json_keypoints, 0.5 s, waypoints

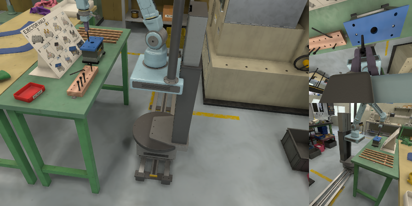R 493 12 1043, 0 -1 -100, 1 -100 1, 12. Base. Camera -92 1323 1597, 8 -77 -63, -99 -14 4
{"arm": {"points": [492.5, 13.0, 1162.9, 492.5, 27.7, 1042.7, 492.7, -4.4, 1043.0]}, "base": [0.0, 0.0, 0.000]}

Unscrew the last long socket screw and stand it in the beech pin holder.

{"arm": {"points": [438.0, 197.2, 1156.1, 438.8, 209.6, 1036.0, 438.9, 182.6, 1036.3]}, "base": [-0.1, 0.1, 0.000]}
